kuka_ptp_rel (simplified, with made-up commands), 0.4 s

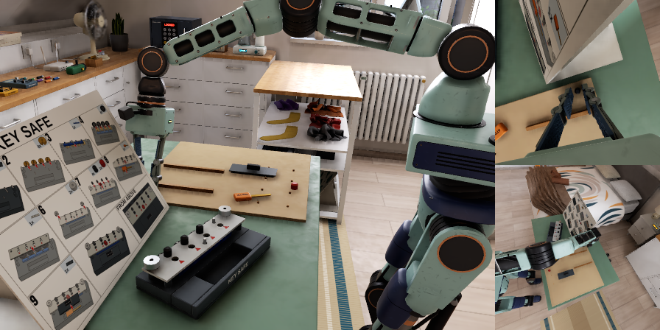R joints -1 77 41 50 -30 60 -72, 656 267 37, -4 25 -97, 99 17 0, 24. Torso joints 438. Base. Camera 120 995 476, 33 -86 -40, -92 -38 5

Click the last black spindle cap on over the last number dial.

PTP_REL {A1 0.05, A2 -0.10, A3 -0.12, A4 0.44, A5 -0.11, A6 -0.50, A7 0.13}
